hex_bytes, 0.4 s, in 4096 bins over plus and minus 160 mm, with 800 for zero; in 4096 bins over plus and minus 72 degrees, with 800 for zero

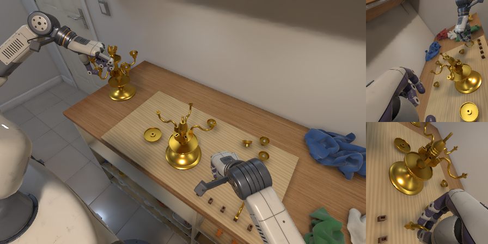R 109 591 302, 8 100 3, -25 -1 97, 3, tips 15 36 124, 24 55 126, 6 54 125, -10 43 56, -22 42 51. L -284 407 610, 29 96 -5, -94 30 15, 25, tips 17 -19 106, 17 -74 107, 6 -44 74, -10 -40 66, -21 -39 60. Base. Camera 1603, -1 74 67, 100 1 0

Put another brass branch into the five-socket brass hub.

8699296E88157ED9BFFFF800800800800800800800800800800800800800800800800800800800800800BD8800800800800800800800800800800800800800800800800800800
